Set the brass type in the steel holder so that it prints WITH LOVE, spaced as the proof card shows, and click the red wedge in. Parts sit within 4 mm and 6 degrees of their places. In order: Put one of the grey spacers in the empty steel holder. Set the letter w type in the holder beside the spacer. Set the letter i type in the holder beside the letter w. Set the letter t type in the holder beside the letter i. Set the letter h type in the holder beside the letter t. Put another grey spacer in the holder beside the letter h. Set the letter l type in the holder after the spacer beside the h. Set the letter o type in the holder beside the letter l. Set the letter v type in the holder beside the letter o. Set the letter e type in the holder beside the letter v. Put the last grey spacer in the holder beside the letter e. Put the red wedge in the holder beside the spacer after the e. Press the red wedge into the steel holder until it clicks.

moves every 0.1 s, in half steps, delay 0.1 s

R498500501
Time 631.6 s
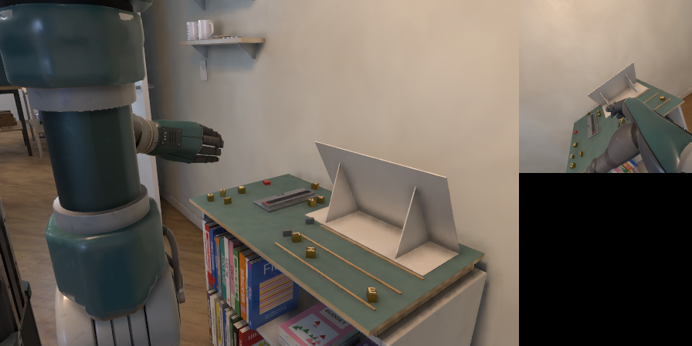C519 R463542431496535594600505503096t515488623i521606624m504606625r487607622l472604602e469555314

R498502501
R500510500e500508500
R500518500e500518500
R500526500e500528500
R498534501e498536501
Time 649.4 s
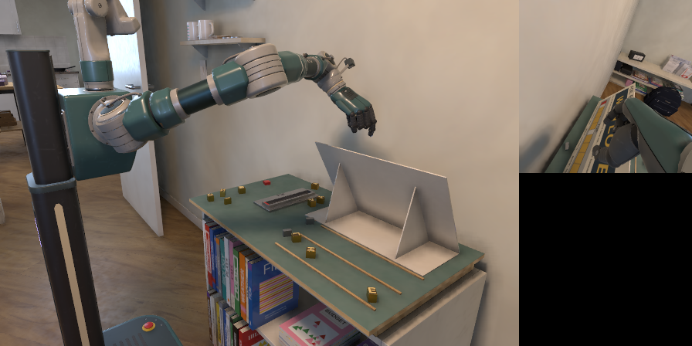C519 R577556507527594520558500419027t515518625i515576625m506544574r490541566l478539560e501510449

hold
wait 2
R496490502e500492504
R498474501e500478504
R498458501e502466504
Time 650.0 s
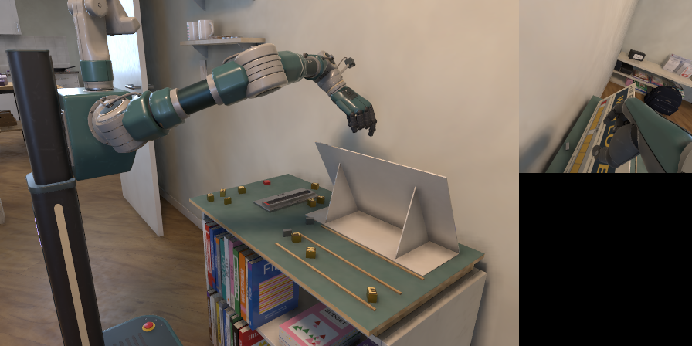C519 R578555507528594520558501418027t515518625i515576625m506544574r490541566l478539560e501509448

R496448500e502458504
R496448500e500456504
R496454500e500460504
R496462502e502466504
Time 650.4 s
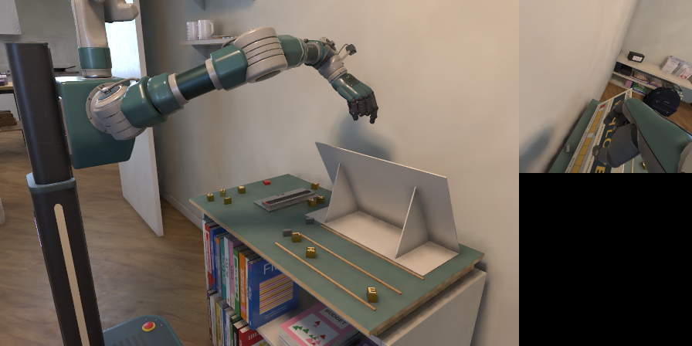C519 R578545507528594520558501418027t515518625i515576625m506544574r490541566l478539560e501500449

R496462502e504466503
R497458499e502462504
R497460499e501464502
R496466500e502466504
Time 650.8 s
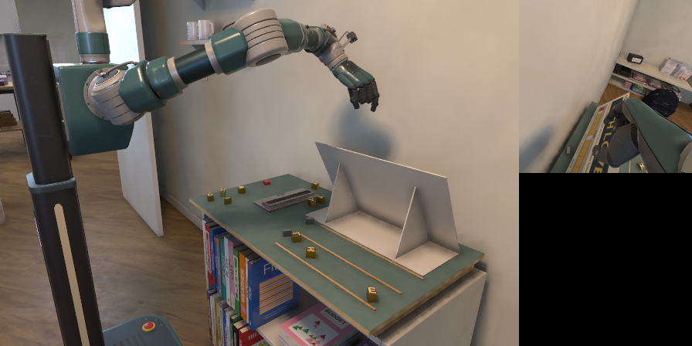C519 R578537507528594520558501418027t515518625i515576625m506544574r490541566l478539560e501491449

R496478500e504472503
Re504486503
hold
hold
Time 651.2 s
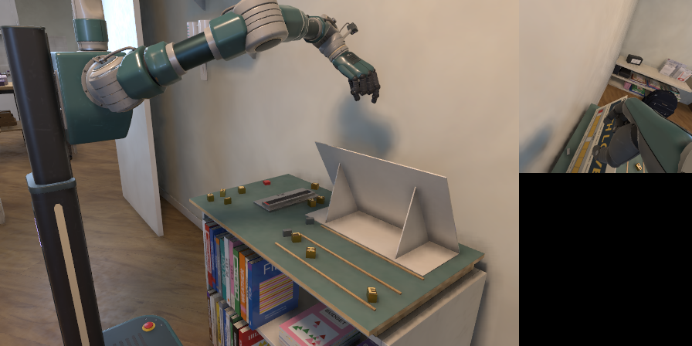C519 R577532507528594520558500418027t515518625i515576625m506544574r490541566l478539560e501485449

hold
hold
E494500
E473501
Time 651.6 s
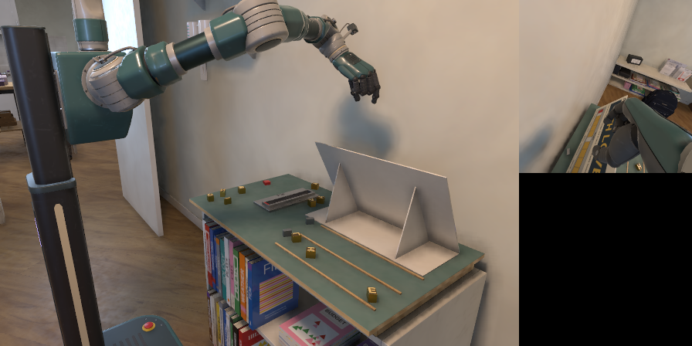C519 R578532507528594520558501418027t515518625i515576625m506544574r490541566l478539560e501485448

E442501
E408502
E381502
E367503
